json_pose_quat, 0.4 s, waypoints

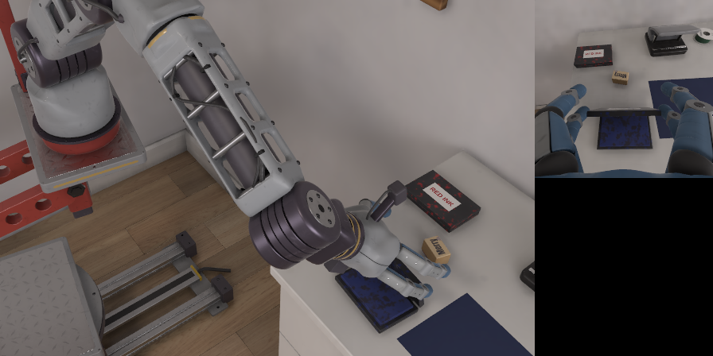R 641 -637 91, 74 6 -66, 9 -100 0, 105, tips 18 -61 147, 18 61 147, -18 61 146, -18 -62 146. Base. Camera 243 -1018 762, 31 63 -71, 90 -44 0
{"arm": {"position": [0.641, -0.637, 0.091], "rotation": [0.017, -0.911, -0.041, -0.409], "gripper": 0.105, "thumb": [0.018, -0.061, 0.147], "index": [0.018, 0.061, 0.147], "middle": [-0.018, 0.061, 0.146], "ring": [-0.018, -0.062, 0.146]}, "base": [0.000, 0.000, 0.000]}

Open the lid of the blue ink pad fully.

{"arm": {"position": [0.667, -0.635, 0.087], "rotation": [0.009, -0.963, -0.041, -0.265], "thumb": [0.018, -0.060, 0.147], "middle": [-0.018, 0.058, 0.148], "ring": [-0.018, -0.057, 0.147]}}
